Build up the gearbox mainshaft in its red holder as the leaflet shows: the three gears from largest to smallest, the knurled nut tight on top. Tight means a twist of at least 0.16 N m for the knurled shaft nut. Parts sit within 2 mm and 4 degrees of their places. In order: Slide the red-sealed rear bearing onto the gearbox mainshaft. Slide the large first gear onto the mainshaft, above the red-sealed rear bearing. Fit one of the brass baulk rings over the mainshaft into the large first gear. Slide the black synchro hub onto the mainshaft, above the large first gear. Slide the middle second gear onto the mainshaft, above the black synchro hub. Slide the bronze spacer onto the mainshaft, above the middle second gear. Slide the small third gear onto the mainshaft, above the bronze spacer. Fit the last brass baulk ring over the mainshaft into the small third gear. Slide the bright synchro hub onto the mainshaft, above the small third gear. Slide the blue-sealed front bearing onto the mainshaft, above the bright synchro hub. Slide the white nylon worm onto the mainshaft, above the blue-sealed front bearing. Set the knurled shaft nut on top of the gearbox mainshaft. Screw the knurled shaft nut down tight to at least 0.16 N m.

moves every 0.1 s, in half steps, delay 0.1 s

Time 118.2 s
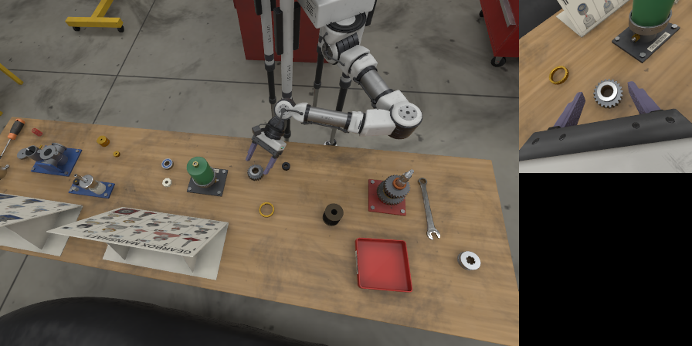C564 R475715356451567444424500566078e591678372

hold
R494510494500500500497
R489520489
R489524489
R492522491
R494524494
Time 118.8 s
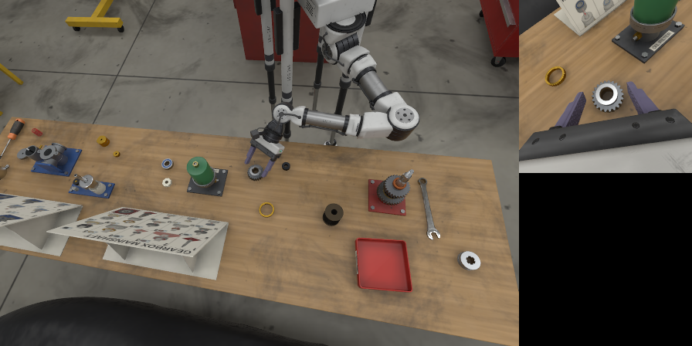C564 R473719354451567444424500566075e590680372

R497524494
R500522497
R500518500
R500510500
R500504500
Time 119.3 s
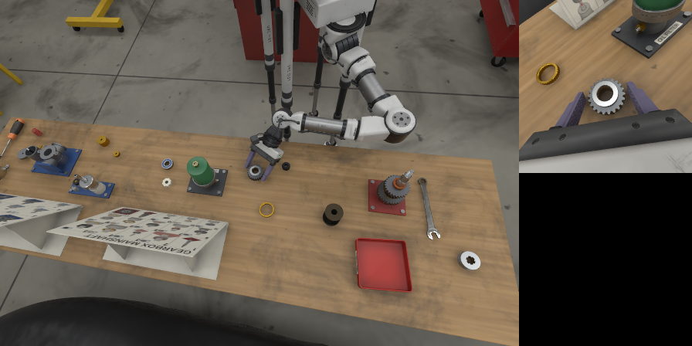C564 R472725353451567444424500565075e589684372

hold
R500500500500500500460
R500500500500500500460
R500500500500500500460
hold
R500500500500500500460
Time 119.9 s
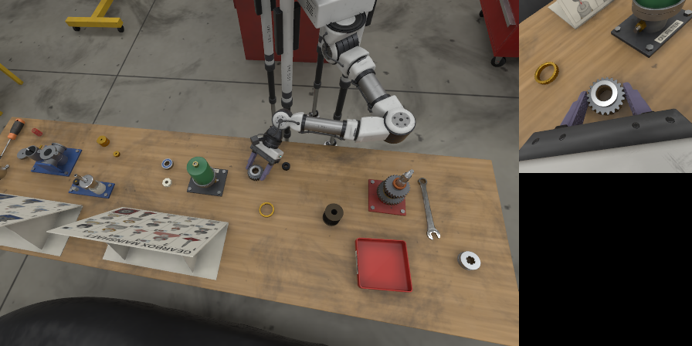C564 R472725353451567444425500566063e589685372

R500500500500500500490
R500500500500500500490
R500500500500500500490
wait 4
R501478501
R506454500e504466499
R521436496500498500500e521452505
R538426493500496500500
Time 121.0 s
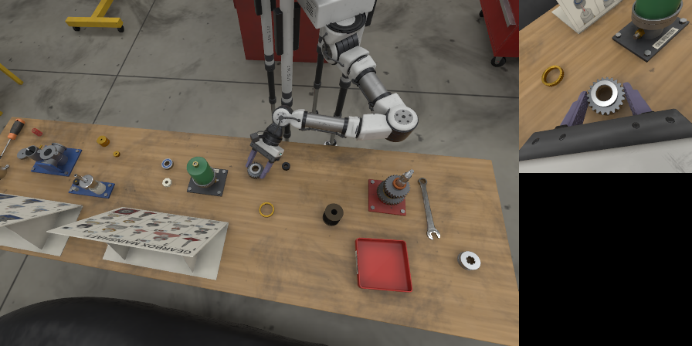C564 R473719353451567444425500566063e590681372

R557422489500492500500
R569422485499490501500
R577426484499488501500
R581428485500484500500
R585432484500482500500
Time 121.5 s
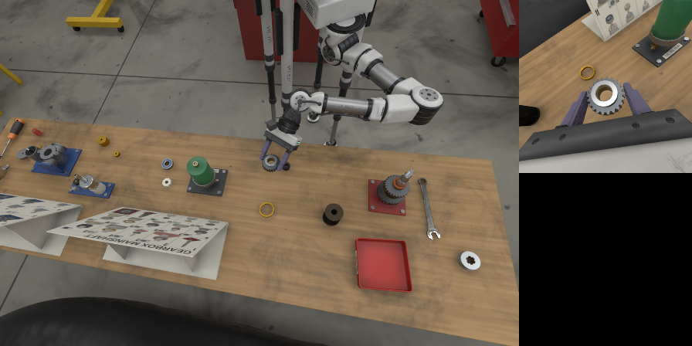C564 R491699350456567440419500559063e604670379

R588434484500480500500
R592440483500478500500
R595444483500478500500
R599448484499476501500
R602454484499474501500
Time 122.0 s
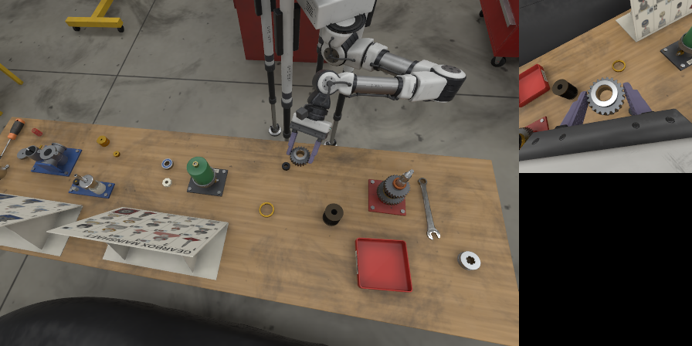C564 R515683347468567433409500542063e619663393

R603460483500474500500
R605464482500474500500
R608466482499472499500
R608470482499472499500
R606472480500474500500
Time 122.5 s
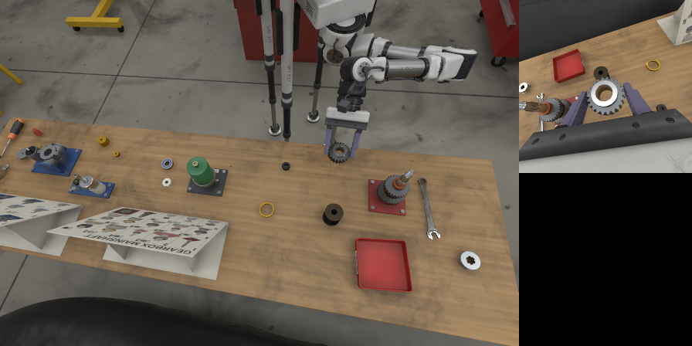C564 R541674343484567428402500521063e632662411

R605472479500476500500
R604472477499476499500
R602474476499478499500
R592480474500482500500
R582486473499484501500
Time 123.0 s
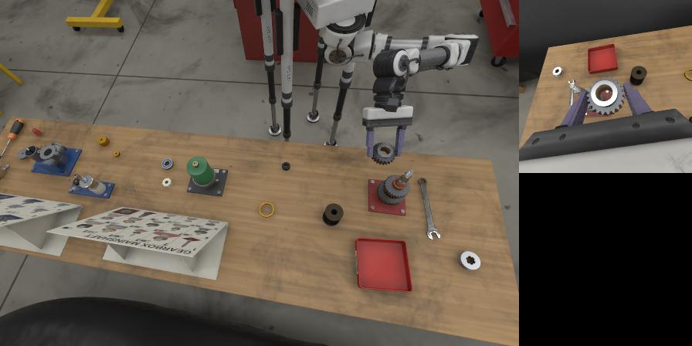C564 R572667337502567426400500497063e639663425

R568494473497486500500
R554500472499490499500
R534506475500494500500
R521510479
R509508489
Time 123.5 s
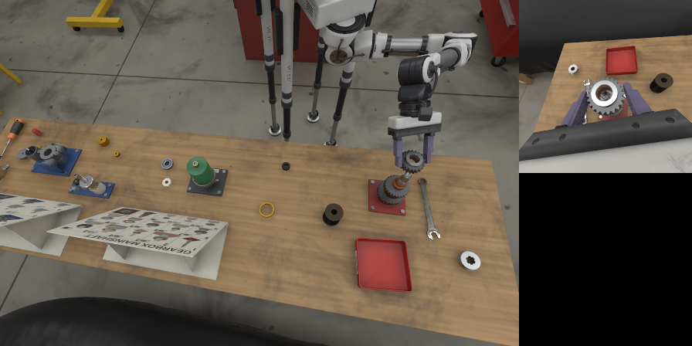C564 R587667330509567427401500488063e640665430

R501502496
hold
hold
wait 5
R501516496
R504534490499500499500
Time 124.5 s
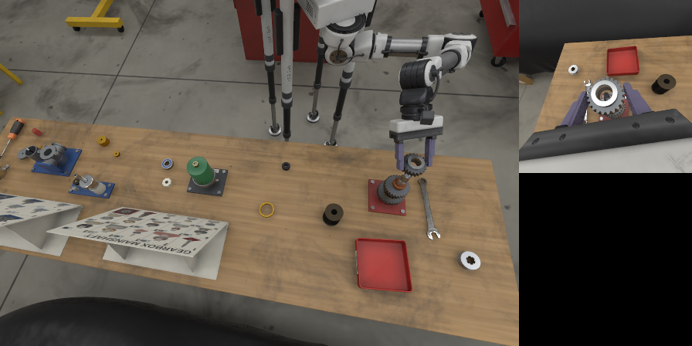C564 R588668328509567426401500488063e640666429

R504544490
R501546496
R500538500
R501530501
R501528501
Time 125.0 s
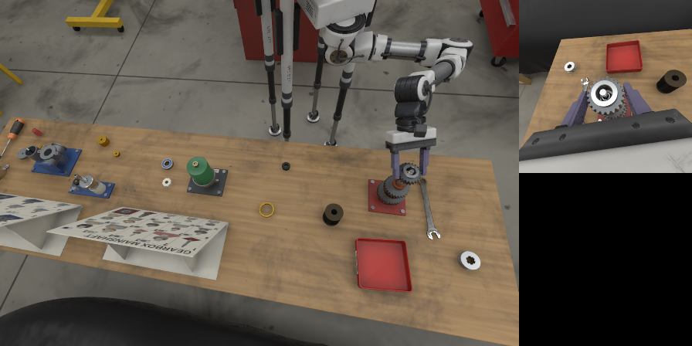C564 R588679326509567426401500488063e641672430

R500528500
R499528501
R499522501
R499512501
hold
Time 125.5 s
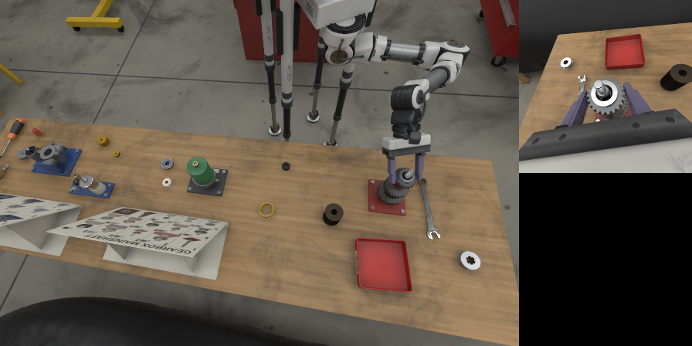C564 R589687326509567426401500488063e641677431

hold
R500512503
R501526501
R500528500
R499520501
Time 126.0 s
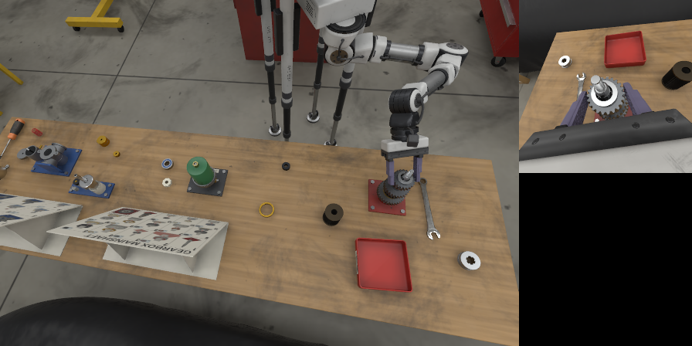C564 R589690326509567426401500488063e641679432

hold
hold
hold
R500504500501500501515
R500502500
hold
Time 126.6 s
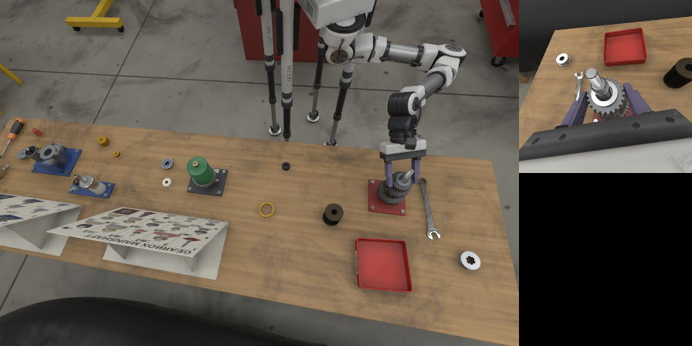C564 R589693326509567426401500488063e641681432

hold
R500502500500500500500
hold
hold
hold
R497490520
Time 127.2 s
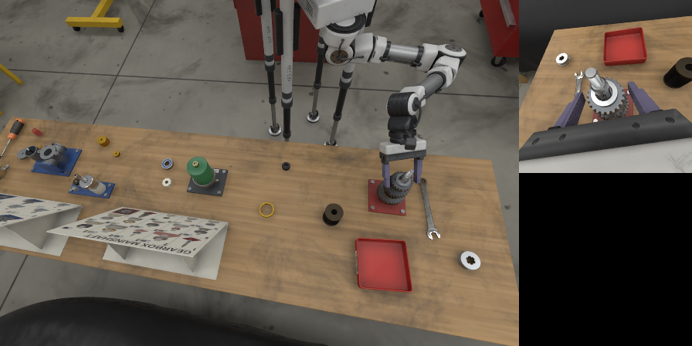C564 R589693326509567426401500488078e641681432

R494478540
R485468556
R471464562501502499500
R444468549501504499500
R415474527500506500492
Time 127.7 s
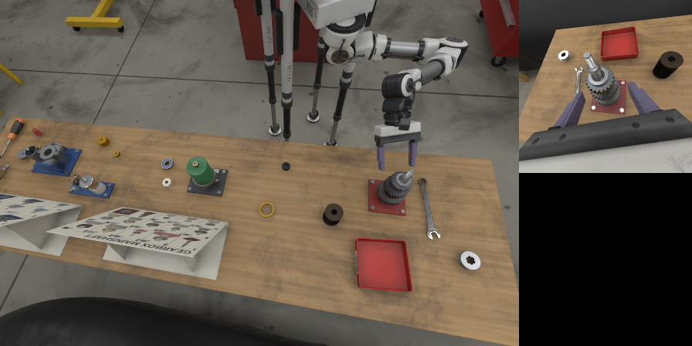C564 R584686339509567426401500489078e643677437

R398486507500510500500
R394496494500512500500
R393506487501514501500
R391512483500516500500
R394520480500518500500
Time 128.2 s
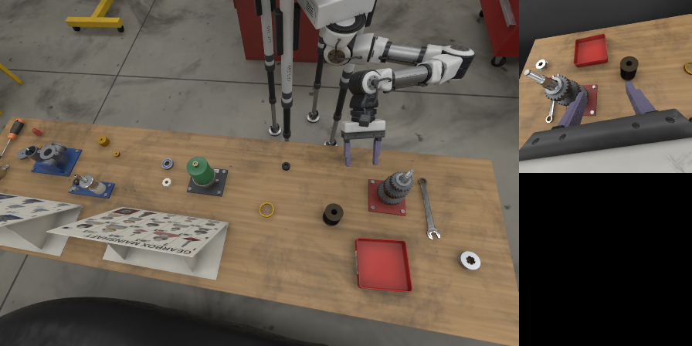C564 R559684339502567426400500498070e636669418

R396526479500520500500
R398530479500520500500
R398534479500522500500
R398538479499524501500
R401538479499524501500
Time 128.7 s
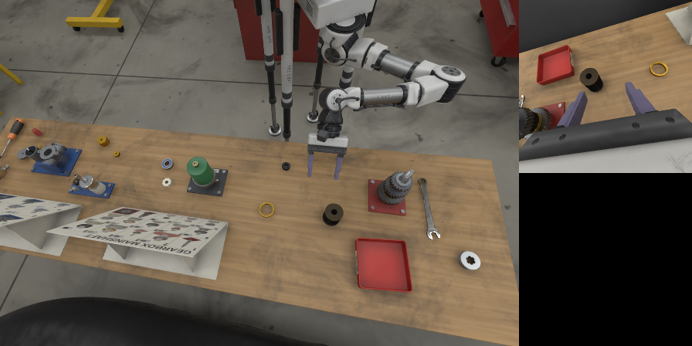C564 R530691333489567427401501516070e623668396

R401538479500522500500
R401540479500522500500e440514447
R403542478499522501500e443518453
R408544478499520501500e445520458
R420546478500518500500
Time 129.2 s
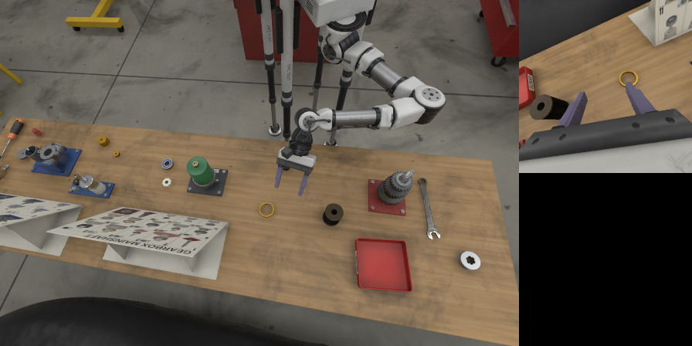C564 R501703326472567431407501538070e607672381

R432544479500516500500
R448544481500512503500
R463544483500508503500
R479536487500504500500
R489528491500502500500
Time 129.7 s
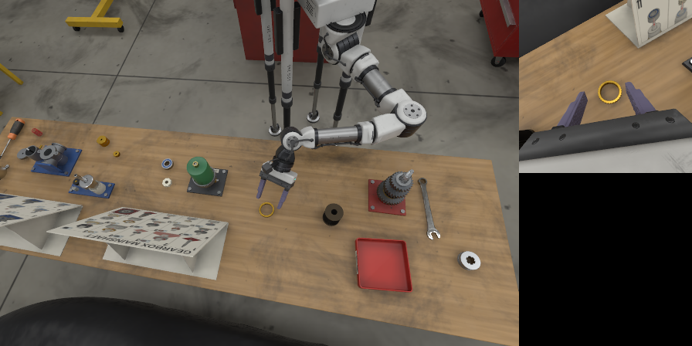C564 R486716321465567435412500548070e595679374

R494516494
R497508497
R500502500
hold
hold
hold
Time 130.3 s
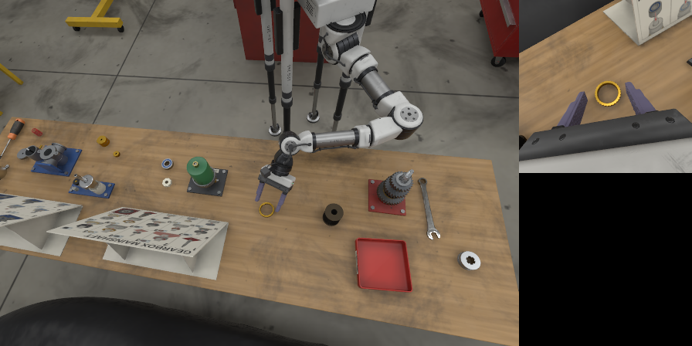C564 R484719320464567435412500548070e594682374

R494510491500500500497
R490520484
R492524486
R496522490
R499520496
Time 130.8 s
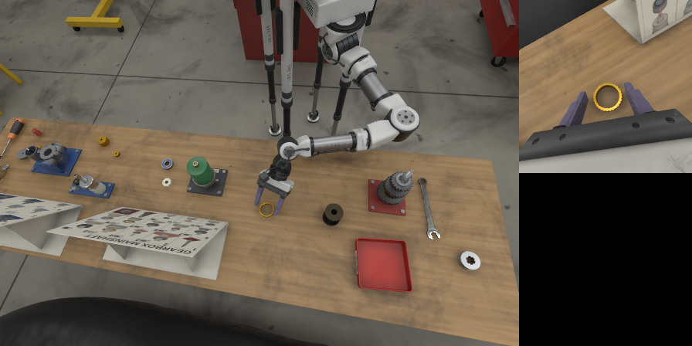C564 R483723317464567435412500548067e592684373

R499516499
R500510500
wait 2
R500500500500500500460
R500500500500500500460
R500500500500500500460
hold
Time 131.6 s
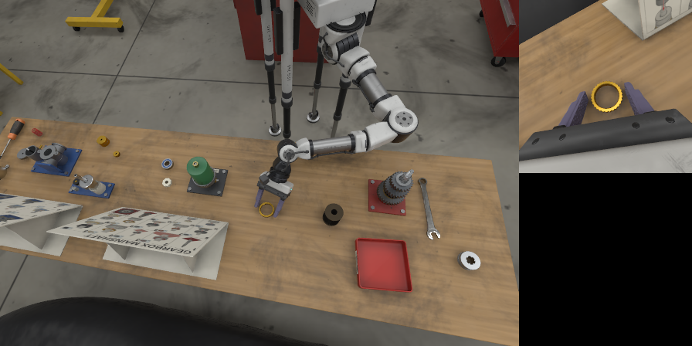C564 R483726317464567435412500548067e592686373

hold
R500500500500500500460
R500500500500500500490
R500500500500500500490
R500500500500500500490
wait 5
R503478500
R507454502e508466500
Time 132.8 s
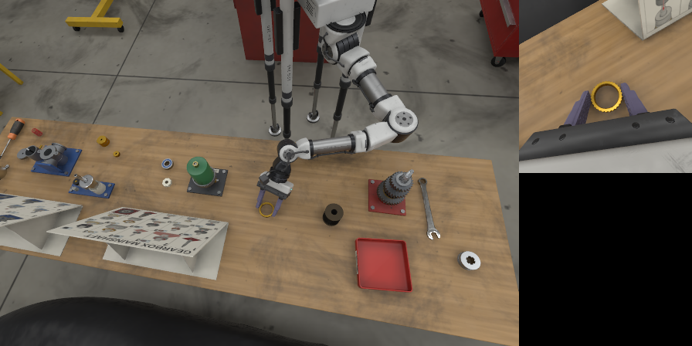C564 R483726317464567435412500548055e592686373

R523438503
R541432505
R562432509500498500500
R576432512500496500500
R583434514500492500500
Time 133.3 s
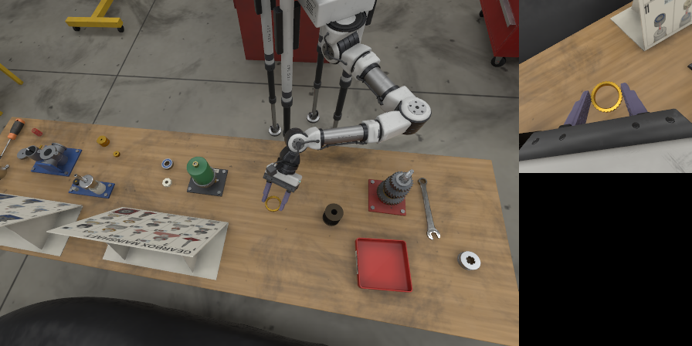C564 R491710318464567435412500548055e600676377

R586436514500490500500
R589440514501488499500
R590442518501486499500
R592444520500484500500
R593448521500482500500
